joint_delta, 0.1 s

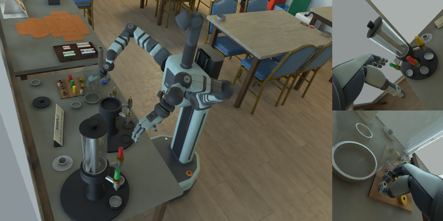R joints 131 68 27 116 42 29 -34, 472 -386 771, 1 1 -100, 94 -34 1, 20, tips 13 24 105, 20 57 105, 5 56 105, -8 34 55. L joints 169 41 27 79 64 -34 -58, 501 399 1141, 0 -1 -100, -100 -6 0, 81, tips 13 10 103, 18 -89 104, 3 -89 105, -11 -90 102. Torso joints 623. Base. Camera 890 1030 1939, -45 -60 -66, -87 47 16

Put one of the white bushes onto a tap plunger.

R497498500498497499500492t500505500i500495500m500495500r500500500 B500500500
